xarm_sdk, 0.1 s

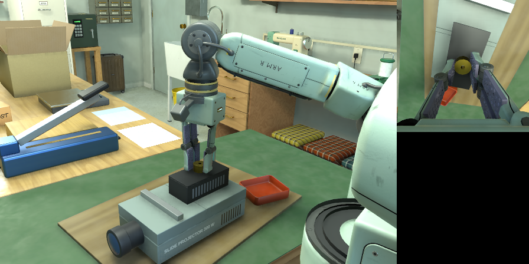R 603 -178 148, 0 0 -100, 99 15 0, 25. Base. Camera 173 327 471, 61 -71 -36, -75 -66 2
arm.set_servo_cartesian([603.1, -177.6, 148.0, 180.0, 0.2, 98.4])
arm.set_gripper_position(178)
base.move(0.0, 0.0, 0.0)

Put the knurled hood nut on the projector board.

arm.set_servo_cartesian([602.4, -177.4, 148.9, 180.3, -0.1, 125.3])
arm.set_gripper_position(122)
base.move(-0.1, 0.0, 0.0)
